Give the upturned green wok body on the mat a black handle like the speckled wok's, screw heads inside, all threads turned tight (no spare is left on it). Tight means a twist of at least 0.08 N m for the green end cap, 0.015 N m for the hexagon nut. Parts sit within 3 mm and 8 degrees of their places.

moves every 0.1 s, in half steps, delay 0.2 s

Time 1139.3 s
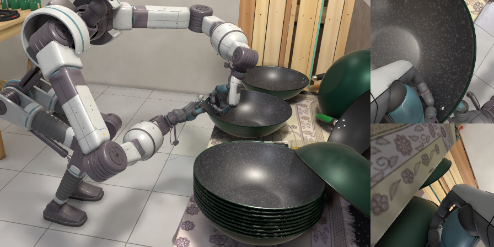C528 R532681641576449459543493590000t524546633i527569636m509556578e436688536 L534681641427558536458421545000t524454633i527431636m509444579e522610740

Lt500502500i500498500
Lt500503500
Lt500505500i499496500
hold
Lt500504500
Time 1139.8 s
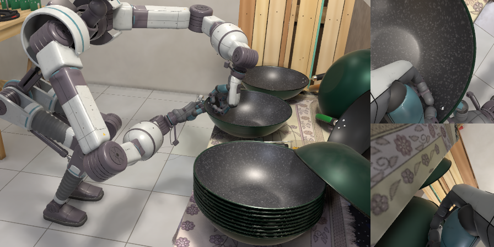C528 R532681641576449459543493590000t524546633i527569636m509556578e436688536 L534681641427559536458421545000t524457633i527428636m509445579e522610740

Li500499500
L500500500507496496500
L500498500517488493500t500502501
L500498498522484489500
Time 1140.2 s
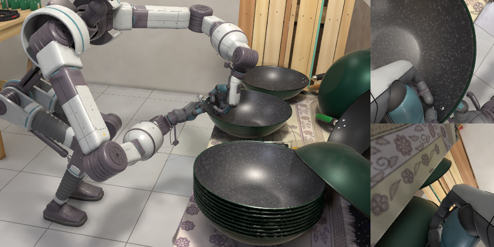C528 R532681641576449459543493590000t524546633i527569636m509556578e436688536 L534681642427558536457420542004t524460632i527426636m509445579e522610739

L498498498526484487500t500501501
L498500500526484487500t500499500
L498498500526484487500
L498500500526484487500e508472470
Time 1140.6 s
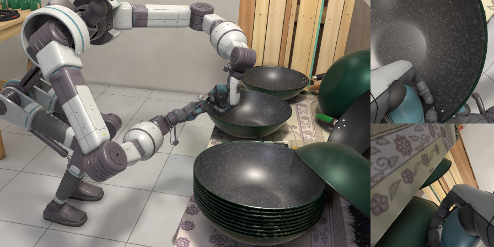C528 R532681641576449459543493590000t524546633i527569636m509556578e436688536 L534681641428558538447419524005t524460633i527426636m509445579e524606735

L498498498526484487500t501499501
L498500498526484487500
L498500500526484487500
L498500500520488490500
